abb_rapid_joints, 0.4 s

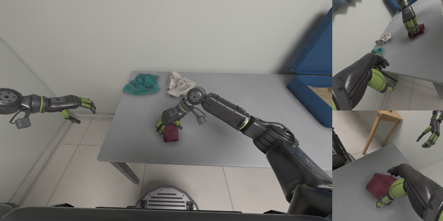R joints 55 27 -64 95 87 -75 -49, 410 -9 811, -1 1 -100, -27 96 1, 96, tips 15 -10 123, 21 102 125, 3 103 126, -12 104 122, -28 102 103. L joints 49 91 -60 104 128 -45 -57, 419 373 899, 12 -16 -98, -63 75 -20, 60, tips 15 -10 125, 21 -84 126, 4 -84 125, -12 -85 121, -28 -87 109. Torso joints 367. Base. Head 1 50. Camera 99 4 1332, 64 2 -77, 3 -100 0
T_ROB_R: MoveAbsJ [54.9,26.6,-63.5,94.6,87.3,-74.6,-49.0], vmax, fine, tool0;
T_ROB_R: g_MoveTo 96.0;
T_ROB_R: Set_thumb [15.3,-10.3,123.4];
T_ROB_R: Set_index [20.8,102.5,125.3];
T_ROB_R: Set_middle [3.5,103.1,125.5];
T_ROB_R: Set_ring [-12.3,104.1,121.9];
T_ROB_R: Set_little [-27.9,102.4,103.4];
T_ROB_L: MoveAbsJ [49.3,91.2,-60.0,104.1,127.9,-44.9,-56.8], vmax, fine, tool0;
T_ROB_L: g_MoveTo 59.8;
T_ROB_L: Set_thumb [15.2,-9.6,124.7];
T_ROB_L: Set_index [20.9,-84.3,125.5];
T_ROB_L: Set_middle [4.0,-84.4,125.3];
T_ROB_L: Set_ring [-12.3,-84.8,121.4];
T_ROB_L: Set_little [-27.6,-87.1,109.2];
Set_torso [367.2];
Set_base [0.0,0.0,0.0];
Set_head [1.5,49.9];

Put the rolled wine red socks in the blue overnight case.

T_ROB_R: MoveAbsJ [53.0,26.3,-64.3,93.1,86.0,-72.9,-50.6], vmax, fine, tool0;
T_ROB_R: Set_thumb [15.4,-9.2,124.4];
T_ROB_R: Set_index [20.8,103.2,125.3];
T_ROB_R: Set_middle [3.6,102.4,125.5];
T_ROB_R: Set_ring [-12.0,104.1,121.9];
T_ROB_R: Set_little [-27.5,102.2,104.0];
T_ROB_L: g_MoveTo 60.3;
T_ROB_L: Set_thumb [15.3,-8.8,124.7];
T_ROB_L: Set_index [20.8,-84.5,125.5];
T_ROB_L: Set_middle [4.0,-84.0,125.3];
T_ROB_L: Set_ring [-12.4,-84.6,121.4];
T_ROB_L: Set_little [-27.6,-87.0,109.2];
Set_base [-0.1,0.0,0.0];
